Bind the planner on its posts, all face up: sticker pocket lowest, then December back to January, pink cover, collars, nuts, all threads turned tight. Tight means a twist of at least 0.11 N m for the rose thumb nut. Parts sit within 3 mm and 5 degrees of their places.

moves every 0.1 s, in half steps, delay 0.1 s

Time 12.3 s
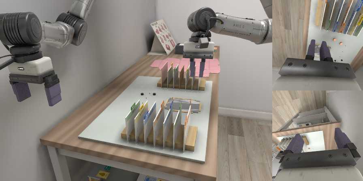C524 R433558373500600500407500536094e439522454 L549564418490596474407500536018e635531438

L512510606495500503500e521498565
L514510605495500503500e520494564
L513510603493500504500e517492567
L512510606493500504500e516490568
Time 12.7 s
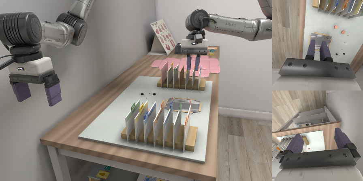C524 R433558373500600500407500536094e439523454 L552566441488595470407500536018e639530453

L512512606494502501500e513486567
L513512603494502501500e510484566
L513512603495500503500e509484564
L514512605495500503500e508484561
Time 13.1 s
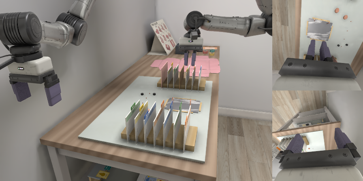C524 R433558373500600500407500536094e439522454 L555568464486593465407500537018e642527468

L512510606493500504500e502484559
L512510606493500504500e500484558
L513512603493500504500e496484555
L513514603492500502500e492484553
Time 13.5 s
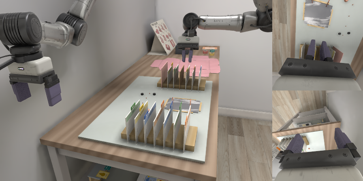C524 R433558373500600500407500536094e439523454 L558570488484590460407500536018e643524482

L513514603492500502500e486486554
L512514601491500504500e484488553
L510514589489500505500e482492545
L508512572488500503500
